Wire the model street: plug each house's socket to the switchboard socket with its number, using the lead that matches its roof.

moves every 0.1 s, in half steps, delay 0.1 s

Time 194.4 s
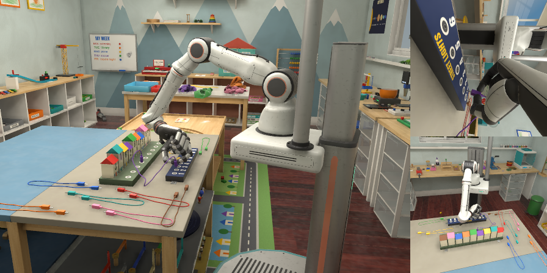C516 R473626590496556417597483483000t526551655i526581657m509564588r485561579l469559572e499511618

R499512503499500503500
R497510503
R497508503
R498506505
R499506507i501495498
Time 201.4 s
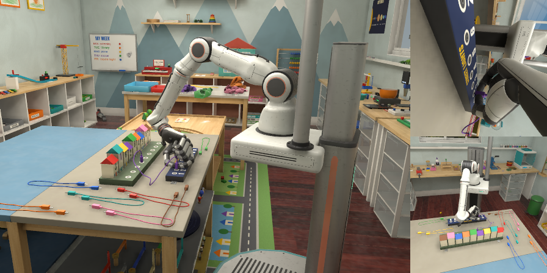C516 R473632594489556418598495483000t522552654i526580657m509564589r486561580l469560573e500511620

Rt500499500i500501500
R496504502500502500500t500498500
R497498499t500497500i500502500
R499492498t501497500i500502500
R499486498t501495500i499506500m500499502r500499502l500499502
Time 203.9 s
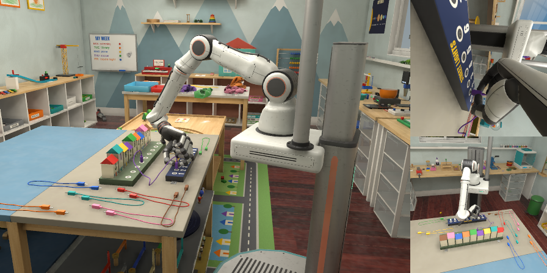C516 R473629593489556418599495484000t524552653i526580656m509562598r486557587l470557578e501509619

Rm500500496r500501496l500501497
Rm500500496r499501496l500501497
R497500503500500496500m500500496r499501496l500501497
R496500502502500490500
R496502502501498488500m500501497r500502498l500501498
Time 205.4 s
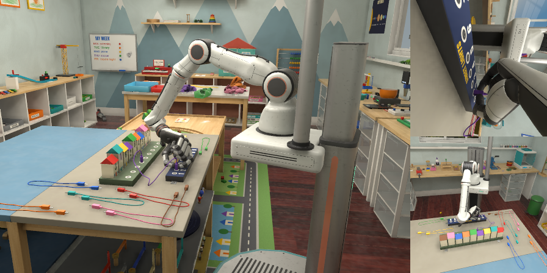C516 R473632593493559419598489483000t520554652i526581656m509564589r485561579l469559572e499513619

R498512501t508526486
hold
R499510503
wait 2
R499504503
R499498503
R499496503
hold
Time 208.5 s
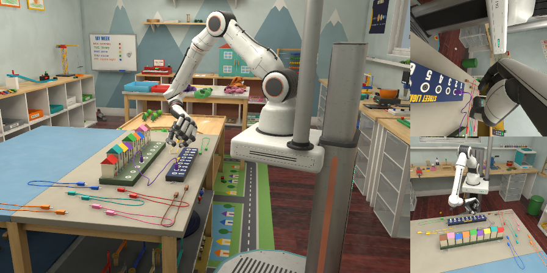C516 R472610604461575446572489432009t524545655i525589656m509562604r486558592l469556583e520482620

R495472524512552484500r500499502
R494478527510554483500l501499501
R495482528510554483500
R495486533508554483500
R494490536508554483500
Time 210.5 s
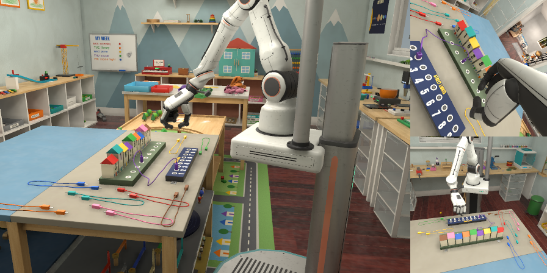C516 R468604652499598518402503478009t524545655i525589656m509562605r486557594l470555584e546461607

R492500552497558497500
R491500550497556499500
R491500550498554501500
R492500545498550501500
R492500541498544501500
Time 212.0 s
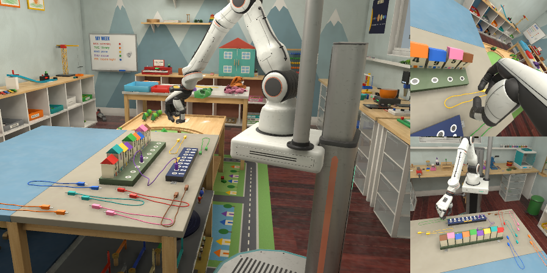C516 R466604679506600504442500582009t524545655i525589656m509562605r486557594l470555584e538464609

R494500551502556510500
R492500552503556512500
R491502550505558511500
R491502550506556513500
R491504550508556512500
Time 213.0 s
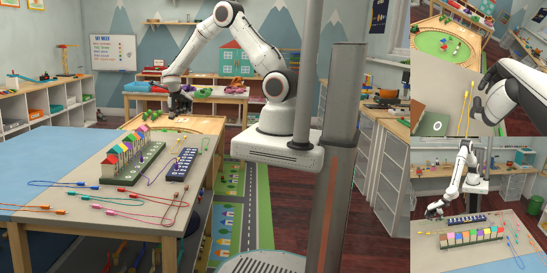C516 R462604704488598517545490589009t524545655i525589656m509562605r486557594l470555584e522479617

R494518540511556515500
R494520536511554515500
R494528531512554517500
R494534525512554517500
R493540523511554515500
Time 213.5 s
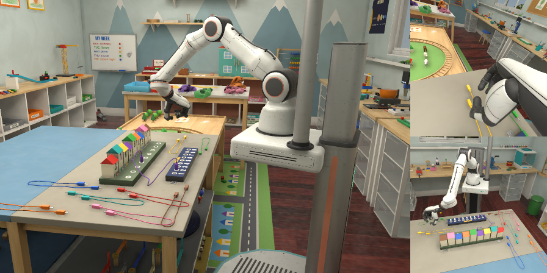C516 R461610714487593534585493553009t524545655i525589656m509562605r486557594l470555584e512494623

R493546518513554514500
R495556513513554514500
R495566509511550515500
R496574506506532508500
R500582504501514502500
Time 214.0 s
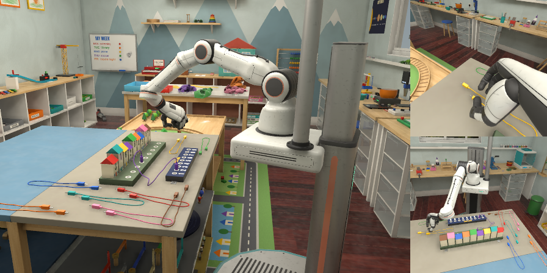C516 R460624717495588547600501509009t524545655i525589656m509562605r486557594l470555584e503518629

R499568503499502498500
R497546503
R497524503
hold
hold
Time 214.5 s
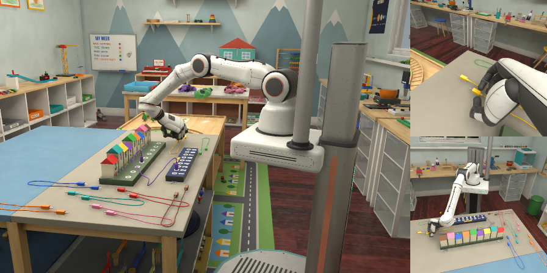C516 R461635717496588547600500508009t524545655i525589656m509562605r486557594l470555584e501527630

hold
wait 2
R497504503
R497506503
hold
hold
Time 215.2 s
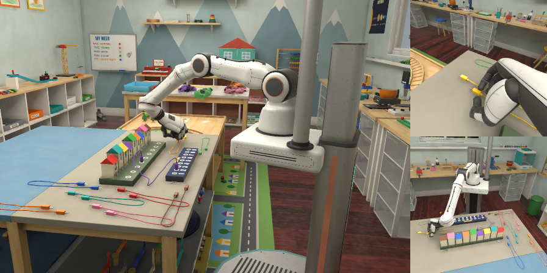C516 R460635717496588547600500509009t524545655i525589656m509562605r486557594l470555584e501528630

hold
R507504506t500501500i500499500
R517506510498502501500t501505498i501495498m500500497r500500498l500500498
R523510512497506499500t500502499i500498499m499500500r500500499l501500500
R517514510499506498500t500499500i500500501r500500501l500500501
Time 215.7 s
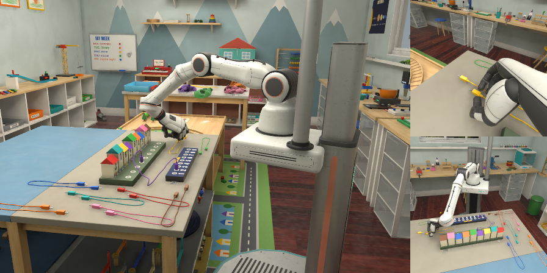C516 R463635718496588547600500507005t525548654i525586656m509562604r486557593l470555583e502527631

R510522509500504500500t499498501r500500501
R504526505i500501501
R499526503500502500500
R496522502
R497516503
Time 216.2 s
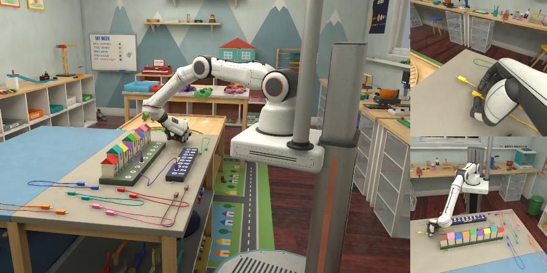C516 R465641719498588547600500504007t524546654i525588657m508561605r486557594l469555585e502532632

R497512503
hold
hold
R499508503498498501500t500503500i499498500
R499506503t500505500i500495500
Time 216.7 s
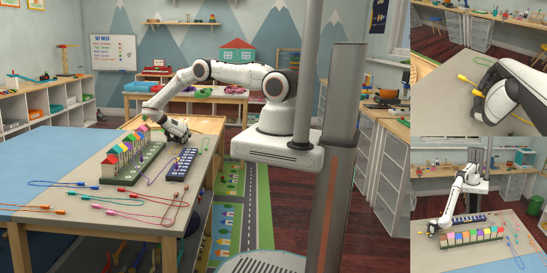C516 R465642719498588547600500504007t524546654i525588656m508562605r486557594l469555585e502532632

hold
R496508502500500500500t500503500i500500501
Rt500502500i500501500
R496508502500498500500t500502500
R499508503t500503500
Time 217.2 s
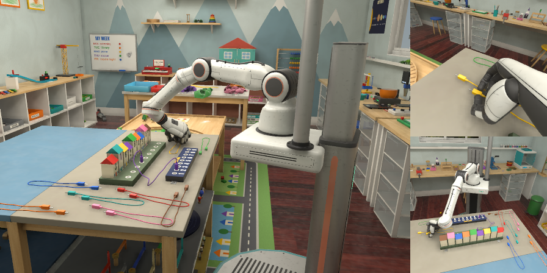C516 R465642719498588547600500505001t524552655i526586656m508562605r486557594l469555585e502532632

Rt500503500
Rt500503500
Rt501502499i500497499m500500499r500500499l501500499
Rt501506496i501492497m501500496r500500496l501501496
Rt502509494i502489495m501500495
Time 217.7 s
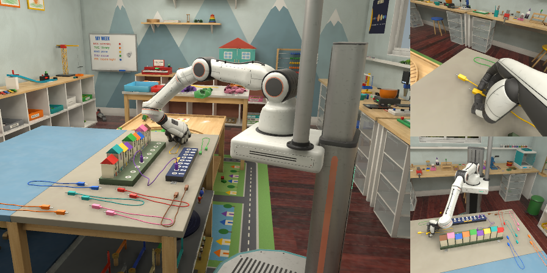C516 R465642719498588547600500505000t524554654i525586656m508562605r486557593l470555584e502532632

Rt501509495m500500495r500500496l501501496
Rm500500495r500500496l501501496
Rm500500496r500500496
Rm500500496r500501496l500501497
Rm500500496r500501496l500501497
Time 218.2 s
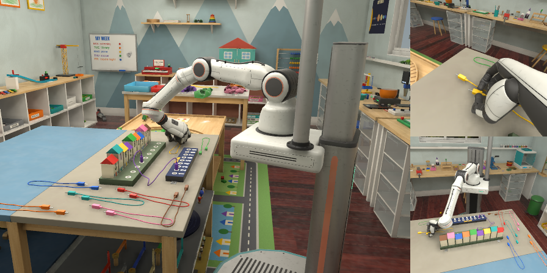C516 R465642719498588547600500505000t524555653i526585655m509562597r486557587l470557578e502532632

R498500501
R500476496m500500496r500501496l500501497
R502448484496500500500
R505428456478502499500m500501497r500501497l500501497
R511426425457504497500m500502498r499502498
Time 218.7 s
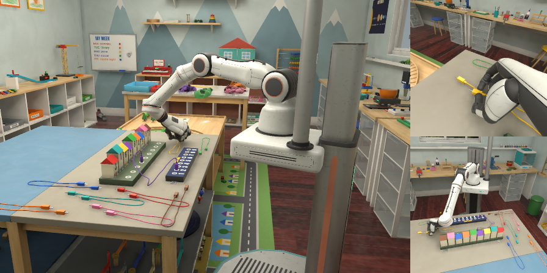C516 R465634715497590544600500506000t524555653i526585655m509562591r486558581l469559574e503520630

R513436407446504496500
R515452397443506495500
R516466392442506493500m500501499r500502499
R517474390442504493500
R518480387441504496500
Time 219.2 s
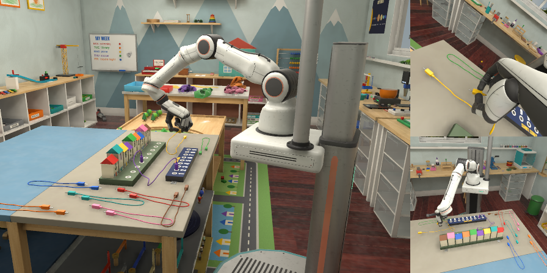C516 R470620686502600498600499502000t524555653i526585655m509564589r486561579l469559572e508506628

R518488387443504495500
R518494387441504496500
R517500385438504495500
R516506388438504495500
R516516392438504495500
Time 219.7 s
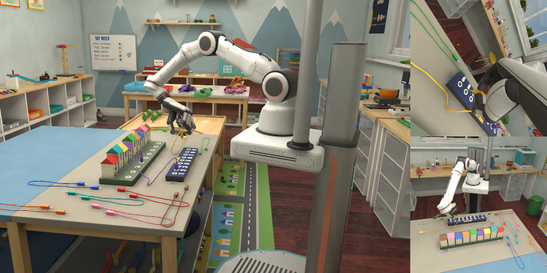C516 R475616652504586449600496500000t524555653i526585655m509565589r486561579l469559572e508507629

R512530409447502495500
R511540432460502498500
R504542461478500499500
R502540484
R499526498
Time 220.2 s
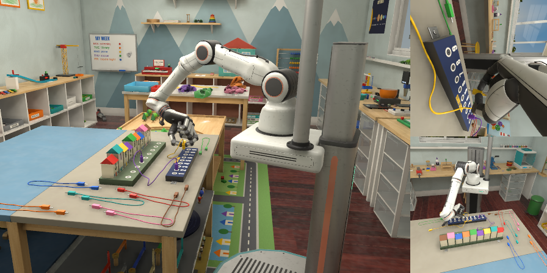C516 R477624632505564423600493501000t524555653i526585655m509565589r486561579l469559572e505517630

hold
hold
hold
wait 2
R497500503
hold
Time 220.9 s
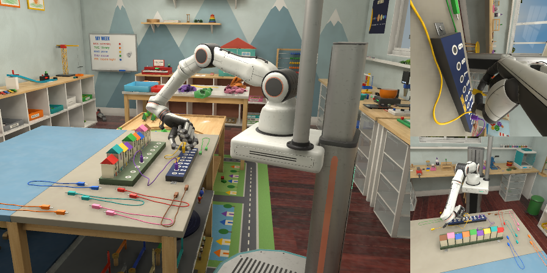C516 R478625632505564423600493501000t524555653i526585655m509565589r486561579l469559572e505518631

hold
hold
R499504503
R499510503499500498500
R499514503
R497516503497500499500
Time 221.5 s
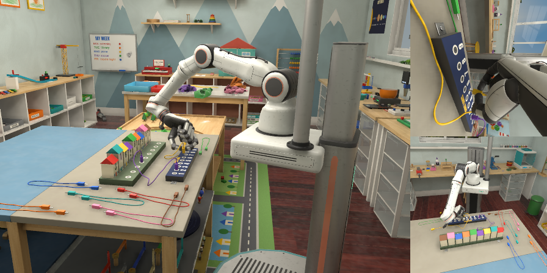C516 R478626632505564423600492501000t524555653i526585655m509565589r486561579l469559572e504519631

R497514503
R499510503
R497508503
R496508506
R497506508
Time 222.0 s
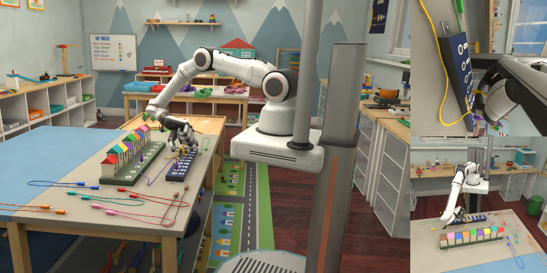C516 R477628632505563423600492501000t524555653i526585655m509565589r486561579l469559572e504522631

R498504510
R499504512
R499506512
R498506510
R498506505
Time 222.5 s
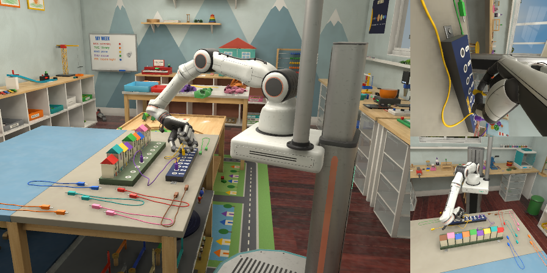C516 R477629634505563423600492500000t524555653i526585656m509565589r486561579l469559572e504523632

R499506503
hold
hold
Rt502511495i502487494m500499501r499500501l500500501
Rt504520490i504479489m500499502
R501504502499500503500t505526485i505474484m500499501
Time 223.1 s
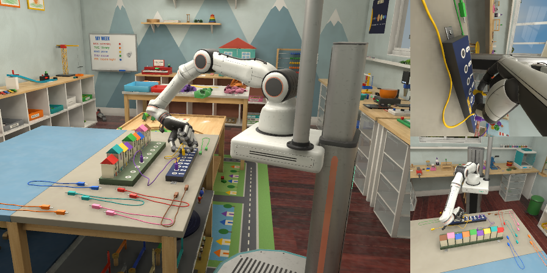C516 R477629634505563423600492500000t524556653i526585656m509564589r486561580l469559572e504523632

R501504502500500504500i504473484l501500500
R498508501t505525485i501472483r500500499
R496512502t506526484m500501499
R498514501
R499514503
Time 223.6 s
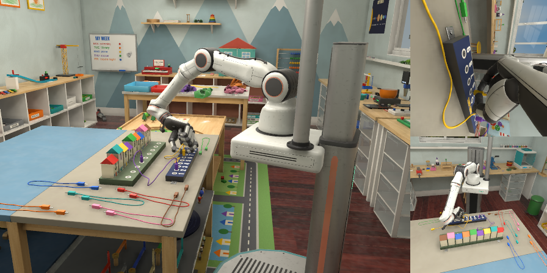C516 R478630634504563423600494500000t523556654i525585656m509564589r485561580l469559573e504523632

R498514501
R498514501
R498518501
R498520501
R498520501
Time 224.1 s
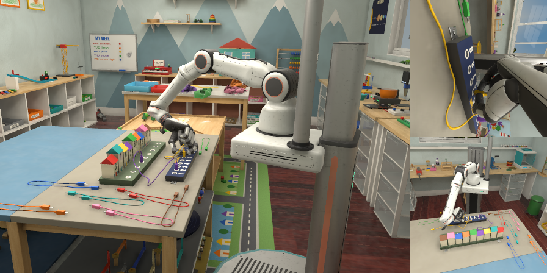C516 R478632634504564423600494500000t523556653i525585657m509564589r485561580l469559572e504525633

R498518501
hold
hold
R496508502
R496506502
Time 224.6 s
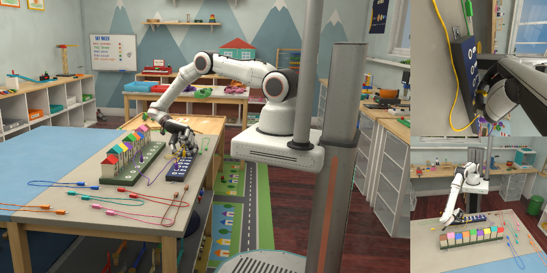C516 R478633634504564423600494500000t522557653i525585657m509564589r485561580l469559572e504525633

hold
hold
R496504502
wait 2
R499502503500500500500
hold
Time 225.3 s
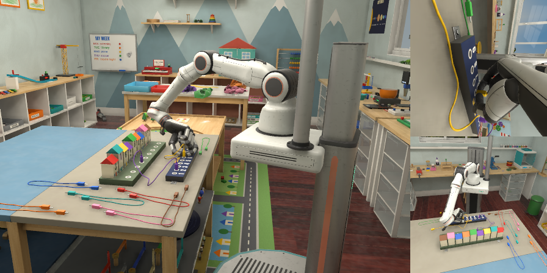C516 R478633634504564423600494500000t522556653i525585657m509564589r485561580l469559572e504525632

hold
hold
R497504503498498501500t506524485i505474484
R496504502t502511494i502488494
Rt500499500i499500500
R496504502498502501500i499501500
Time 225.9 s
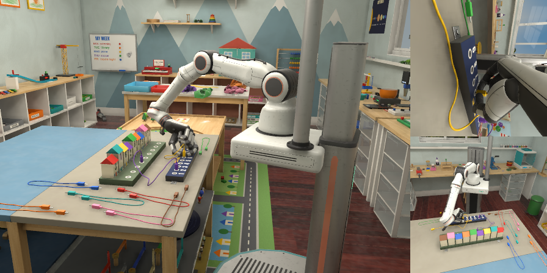C516 R478633634504564423600494501000t522556653i525585657m509564589r485561580l469559572e504525632

R498498501t500498500i500502500
R502490499t500497500i500502500
R501486497t500496500i500503500r501500500l499500500
R502486499t500496500
Rt501495501i500501500m500499504r501499502l500499502
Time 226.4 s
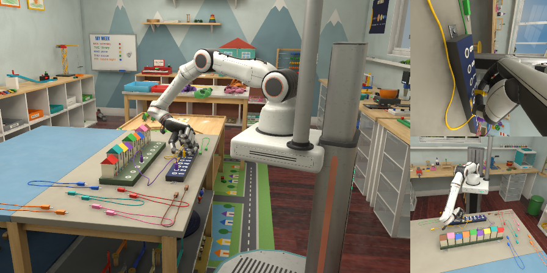C516 R478630633503563423600495500003t522552653i525589657m509564589r486561580l468559572e505521632

R499500503t501496501i500498500m500499508r500498506l501497507
Rt502496501m500499508r499498505l501498505
R499502503m500500509r499498509l502498507
R499502503t501503500i500497499m500499509r500498509l502499507
R499502503500498500500t501505500i501494500
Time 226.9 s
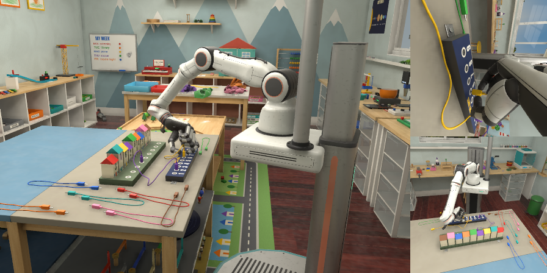C516 R478629633503563422600495500007t524547655i525587657m509563602r486557590l470556582e505521632

Rt500505500
Rt500503500i500495500
Rt500498500i500499499
Rt501508495i502489494m500500498r500501498l500500498
Rt503520489i504480488m500500495r500500496l500500496
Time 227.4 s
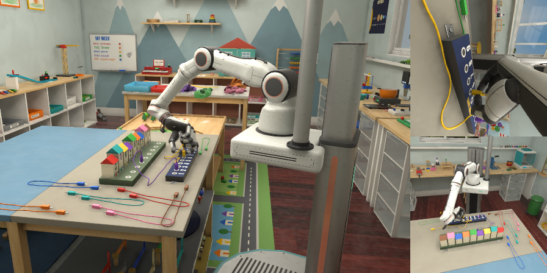C516 R478629633504563423600495501001t524550655i526583657m509562605r486557594l470556585e504521632

Rt504528484i506473483r500500496l501500496
Rm500500495r500500496l501501496
R497504503500502500500t504526485i503473482m500500496r500500496l501501496
R497502503m500500496r500500496
Rm500500496r499501496l500501497
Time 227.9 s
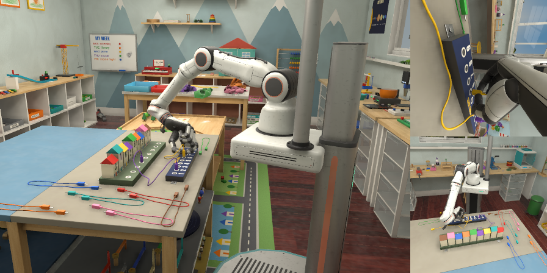C516 R478630633503563423600494500000t524553653i526581656m509562597r486557587l470557578e505521632

Rm500500496r499501496l500501497
Rm500500496r499501496l500501497
R497500503499500498500m500500496r500501496l500501497
R496500502500500496500
R497506503m500501497r500502498l500501498
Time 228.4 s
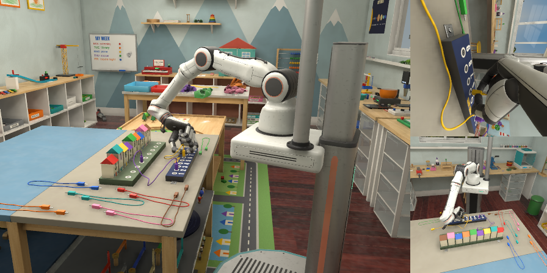C516 R478629633504563423600493500000t525553653i526581656m509562591r486558581l469558574e504522632

R497512503
R499516503
R499520503m500501500r499502499
R499522503
R499524503
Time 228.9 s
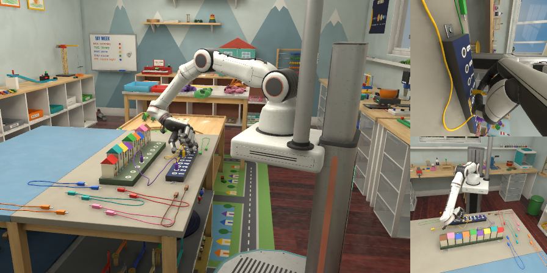C516 R478631633505564423600492500000t523554653i526581656m509564589r486560580l469559572e504523632

R497520503
R497518503
hold
R496510506
R498508505498498501500
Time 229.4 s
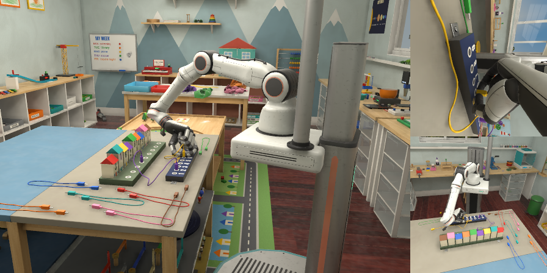C516 R478633632504564423600492499000t523554652i526581656m509564589r485561579l469559572e504525632

R498504505
hold
hold
R499502503500500500500
hold
hold
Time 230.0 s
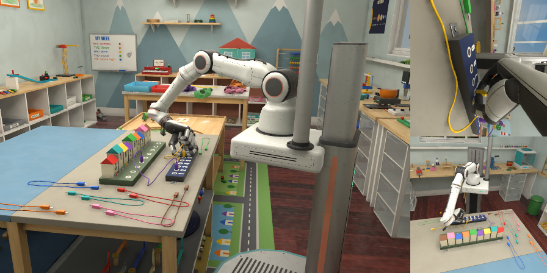C516 R478633632504564423600492499000t524554653i526581656m509564589r485561579l469559572e504524632

hold
R499502503500500500500
hold
hold
hold
R498504505497498499500t503519491i504480489
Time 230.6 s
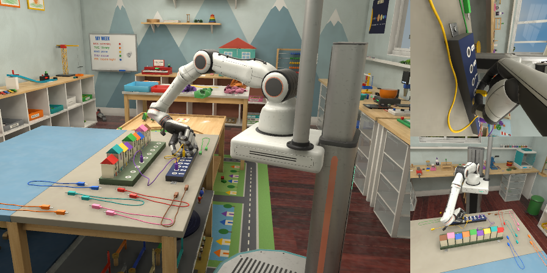C516 R478633632504564423600492500000t524554653i526581656m509564589r485561579l469559572e504524632

R496506506497496499500t501506497i501494497
R496506506t500499500i500500501r501500500l499500500
R498504505500500500500t501498500i500501500
R498498505500502500500t501498500i500501499
R498490505t501498500i500501499
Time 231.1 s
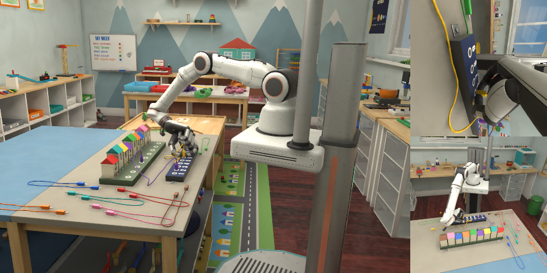C516 R478633633505563423600492500001t523551653i526584657m509564589r486561579l468559572e504525632

R500484504t500496500i499503499r499500500l501500500
R500484504t500497500
R500492504m500499502r499499502l501500502
R499498503t501498501m500499508r500496505l501498505
Rm500497511r500497508l502496506
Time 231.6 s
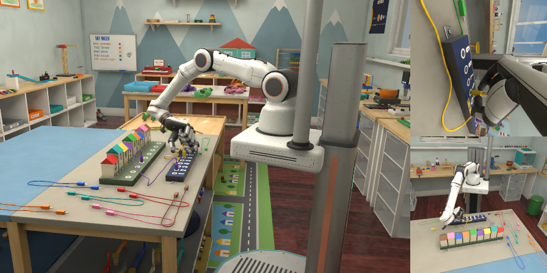C516 R479629633505564423600492500005t524548653i525587656m509563592r486559582l468559574e504522632

Ri500501501m500498510r500499505l501499505
Rt500503501i500498501m499500509r500500509l501499508
R497504503498498501500t500505501i500496501
Ri501495500l501499505
R499502503t500504500i501494500r500500502
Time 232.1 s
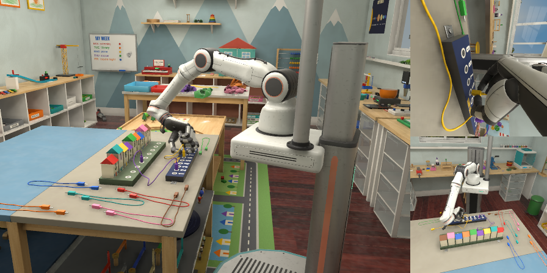C516 R478630633505563423600492501001t524551655i525584657m509562605r486557593l469556584e504523632

Rt500503500i501494500m500500501
Rt501503498i501494497l501500499
Rt502516491i503483490m500500496r500500496l501501497
Rt504527484i505474482l501500496
R497502503500502500500t504530483i506472481m500500495r500500496l501500496
